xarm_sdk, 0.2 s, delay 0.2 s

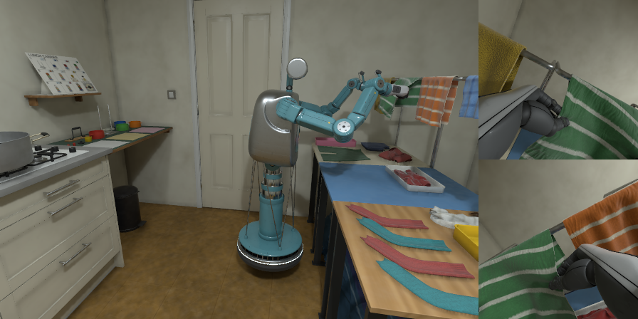R 653 -104 1250, 36 87 -34, 92 -38 0, 0, tips 15 42 126, 20 53 126, 3 49 126. L 660 108 1256, 34 -88 -33, -93 -36 0, 0, tips 21 -44 123, 28 -57 128, 4 -44 124. Base. Camera 74 -1643 1322, -17 94 -29, 98 18 0
right.set_servo_cartesian([652.9, -104.3, 1250.1, 179.6, -70.1, 67.8])
right.set_gripper_position(0)
right.move_thumb(14.7, 42.0, 125.7)
right.move_index(19.9, 52.6, 126.3)
right.move_middle(3.0, 49.3, 126.2)
left.set_servo_cartesian([660.3, 108.2, 1256.2, 179.8, -70.6, -68.8])
left.set_gripper_position(0)
left.move_thumb(21.3, -43.9, 123.2)
left.move_index(27.5, -57.5, 127.5)
left.move_middle(4.4, -44.3, 124.3)
base.move(0.0, 0.0, 0.0)

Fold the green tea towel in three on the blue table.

right.set_servo_cartesian([624.7, -104.3, 1252.3, 179.5, -70.1, 72.1])
right.move_thumb(17.4, 65.8, 116.9)
right.move_index(19.6, 35.5, 119.3)
right.move_middle(4.3, 41.5, 122.0)
left.set_servo_cartesian([626.6, 105.9, 1250.6, 179.4, -70.1, -71.5])
left.move_thumb(16.7, -59.4, 116.3)
left.move_index(19.7, -35.1, 119.2)
left.move_middle(4.8, -40.6, 122.2)
base.move(-0.2, -0.1, 0.0)
